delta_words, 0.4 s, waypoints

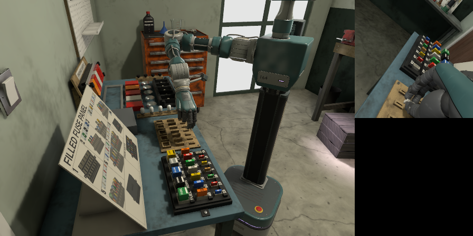R 51 482 765, 2 100 -7, 23 -8 -97, 0, tips 15 38 124, 23 54 125, 6 54 125, -10 41 59, -21 39 53. Camera 556, 0 51 86, 100 0 0

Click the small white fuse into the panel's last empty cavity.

R right 19 near 88 tipaway 0 close 1t501513495i498492497m500493497r499502497l500501499
